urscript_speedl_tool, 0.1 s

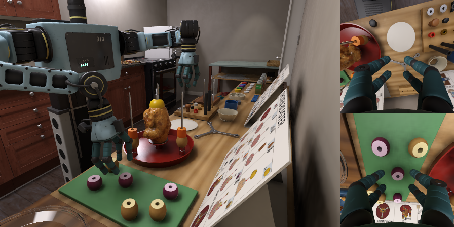R -152 316 475, 20 98 -8, 34 1 94, 51, tips 18 -33 131, 19 33 131, -19 34 131, -19 -33 131. L 76 176 870, 0 100 0, 65 0 76, 27, tips 18 21 131, 19 -22 131, -19 -21 131, -19 21 131. Base. Camera 1197, -1 34 94, 100 2 0

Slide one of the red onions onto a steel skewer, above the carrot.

speedl(in_tool([0.026, 0.009, 0.120, -0.03, 0.03, 0.01]), a=5) # right
rq_move(138) # right
set_thumb([0.000, 0.000, 0.000]) # right
set_index([0.000, 0.000, 0.000]) # right
set_middle([0.000, 0.000, 0.000]) # right
set_ring([0.000, 0.000, 0.000]) # right
speedl(in_tool([0.000, 0.000, 0.000, 0.00, 0.00, 0.00]), a=5) # left
rq_move(195) # left
set_thumb([0.000, 0.000, 0.000]) # left
set_index([0.000, 0.000, 0.000]) # left
set_middle([0.000, 0.000, 0.000]) # left
set_ring([0.000, 0.000, 0.000]) # left
set_base([0.000, 0.000, 0.00])
